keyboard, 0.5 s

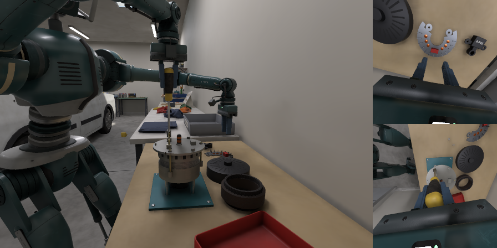R -58 -12 609, -1 100 0, 96 1 28, 29. L 187 193 836, 0 100 0, -23 0 97, 38. Base. Camera 327, 0 19 98, 100 0 0

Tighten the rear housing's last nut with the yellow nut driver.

R> d1 w1 i1 q60 x29
